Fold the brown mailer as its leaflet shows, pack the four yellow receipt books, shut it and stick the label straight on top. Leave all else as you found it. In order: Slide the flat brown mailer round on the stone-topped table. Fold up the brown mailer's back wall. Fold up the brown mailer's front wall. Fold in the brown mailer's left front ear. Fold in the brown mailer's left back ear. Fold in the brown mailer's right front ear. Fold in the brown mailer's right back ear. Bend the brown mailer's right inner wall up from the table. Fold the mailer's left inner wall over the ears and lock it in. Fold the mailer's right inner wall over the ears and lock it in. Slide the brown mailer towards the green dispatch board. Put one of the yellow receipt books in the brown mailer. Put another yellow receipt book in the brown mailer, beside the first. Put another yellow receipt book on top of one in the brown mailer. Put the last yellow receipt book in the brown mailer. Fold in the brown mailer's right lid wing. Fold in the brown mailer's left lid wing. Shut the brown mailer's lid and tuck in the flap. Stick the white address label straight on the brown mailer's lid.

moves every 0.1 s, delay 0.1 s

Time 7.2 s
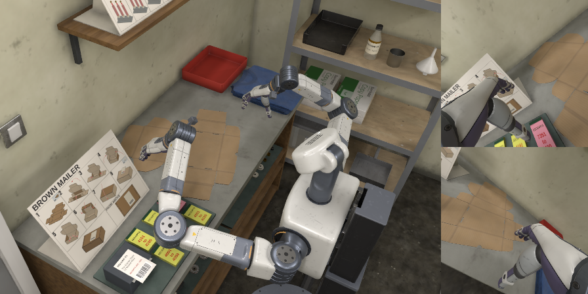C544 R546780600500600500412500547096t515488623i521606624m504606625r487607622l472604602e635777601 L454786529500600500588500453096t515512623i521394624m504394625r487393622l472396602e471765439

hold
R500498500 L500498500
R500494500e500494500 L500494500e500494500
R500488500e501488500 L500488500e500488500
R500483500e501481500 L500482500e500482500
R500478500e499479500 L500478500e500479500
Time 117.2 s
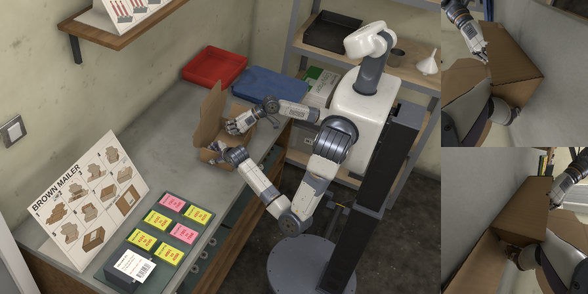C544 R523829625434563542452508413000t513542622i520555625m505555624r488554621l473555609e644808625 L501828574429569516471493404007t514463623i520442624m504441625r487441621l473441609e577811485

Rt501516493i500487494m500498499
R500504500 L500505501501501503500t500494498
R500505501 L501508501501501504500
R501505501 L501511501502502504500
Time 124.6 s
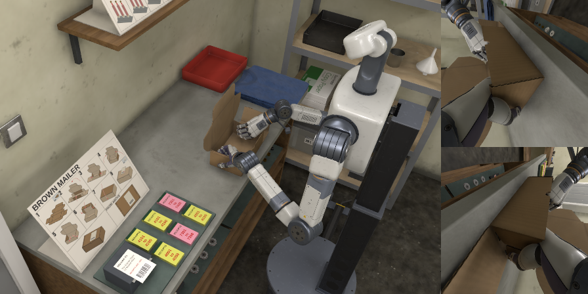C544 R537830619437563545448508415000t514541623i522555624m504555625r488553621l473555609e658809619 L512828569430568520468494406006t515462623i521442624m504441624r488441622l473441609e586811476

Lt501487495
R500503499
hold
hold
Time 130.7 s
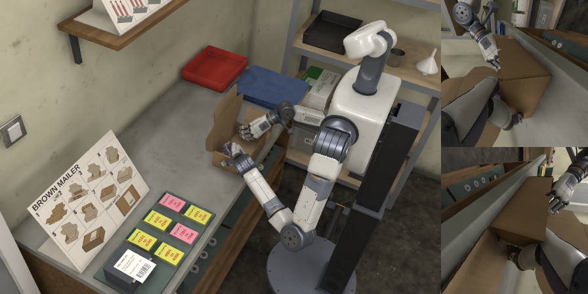C544 R539830618437564545447508415000t514541623i522555624m504554625r488552621l473555609e660809618 L515824571434566536454502411021t515468622i520435623m504430623r487428622l472426610e579807468

L497505497496493506500t502481493i500511497m500507499r500506500l500506500
L497505496497495505500t502484495i500509498m500507500r500506500l500507500
Rt499514494i499489495m500499499 L497506496498496504500i500509498m500505500r500505500l500506500
L497508496t503488496i500511497m500504500r500505500l500505500
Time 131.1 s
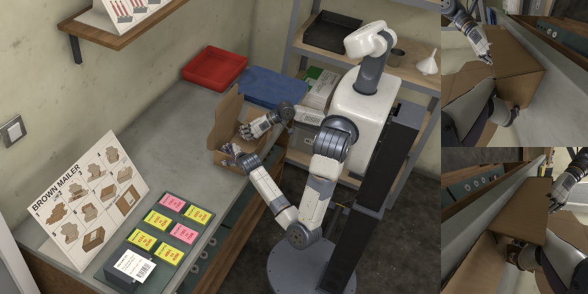C544 R539830618437564545447508415000t514541623i522555625m504554624r487552620l473555609e660809618 L514825570426562527462495408005t515459620i521440623m504438623r487435622l472433610e584809470

L497509497t503487496i499514496m500505499
L497510497t504486495i499515495m500506498r500503499
L496511497499500500500t505484494i499516495m500507498r501506498l500502500
L496512496t505482492
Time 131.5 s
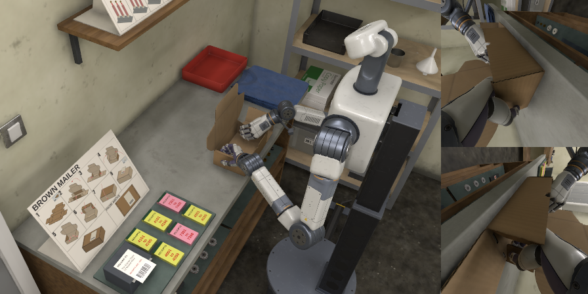C544 R539830619437564545447508415000t514541622i522555624m504554624r487552620l473555609e660809618 L514825570425561526463495407005t514459621i520440623m504439623r487438622l472437610e585809470

L496513496t505478490i500513496l500503500
L496514496499500499500
L497515495499501499500
Lt506477489i500515495m501507498l500502499
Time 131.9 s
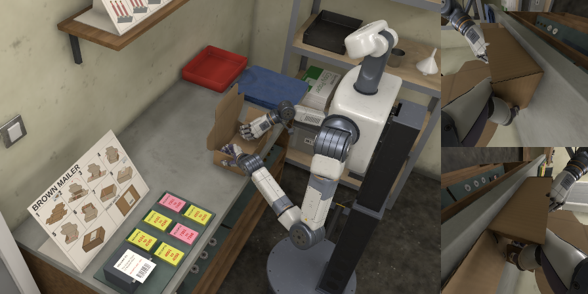C544 R539830619437564545447508415000t514541622i522555624m504554624r487552620l473555609e660809618 L514826570425561527463496407004t513459621i520441624m504440624r488439622l472440610e584809470

Ri498488495m500499500 Lt506477489l501503499
hold
hold
hold
hold
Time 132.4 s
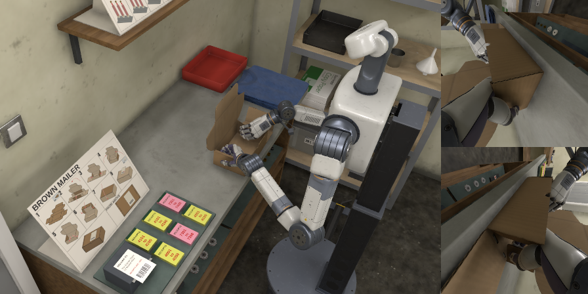C544 R539830618438564545447508415000t514541622i520555624m504554624r487552620l473555609e659809618 L514826570426561527463496407004t512459621i520441624m505440624r488439622l472441609e584809470

R498500499
R498499499t500510496i500491496m500499500
R498498499t500504499i500497499m500499500
R499497500t500499500i500501500m500501500r500501500l500501500
R499496501t500497500i500503500m500503500r500503500l500504500 L496514496
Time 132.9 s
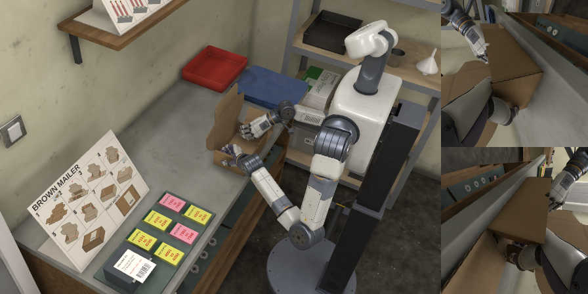C544 R539829618438564545447508415000t514541623i520556624m504554624r487552620l473555609e659809618 L514826570426561527463496407004t512459621i520441624m505440624r488439622l472441609e584809470

R500493502500499500500t500500499i500500499m500501500r500501500l500501500
R501483503496495502500t500499500i500502500m500502500r500502500l500502500
R503470503492491502500t500494500i500506500m500507500r500509500l500508500
R509458499490492495500t500482501i500514501m500513500r500515501l500513501
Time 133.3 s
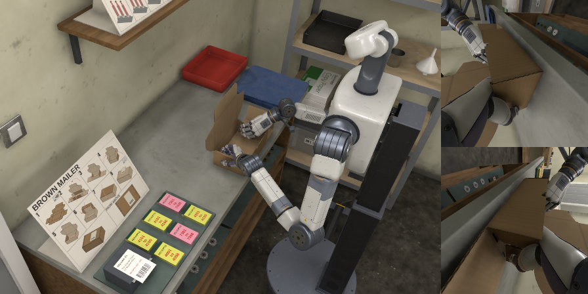C544 R540824619435564540451505413004t514539622i520558624m504557624r487555620l473558609e660806625 L514826569426561528462496407004t512459621i520440624m505440624r488440622l473441609e584808469

R515451491490496487500t501491502i501506501m500507501r500510501l500508500e479492524
R513452485490499481500t501484501i501514501m500515501r500514501l500515500e464496516
R503458482491500481500t501495501i501505501m500506501r500507500l499507499e450497511
R486468476493500484500t500485500i500514500m500515500r500513500l500513500e439497503
